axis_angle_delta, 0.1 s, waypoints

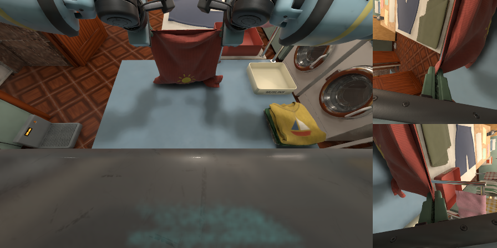R 624 -123 1088, 76 1 -65, 65 0 76, 3. L 622 122 1090, 77 -1 -64, -64 0 -77, 3. Base. Head 0 63. Camera 166 0 1316, 45 0 -89, 0 -100 0

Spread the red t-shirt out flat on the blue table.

right position: -3.4 0.0 -2.8; rotation: -0.14 0.98 0.15 0.9; gripper: 0.0
left position: -3.5 0.0 -3.0; rotation: 0.04 1.00 0.00 1.2; gripper: 0.5
base: 0.0 0.0 0.0
head: 0.2 -0.1
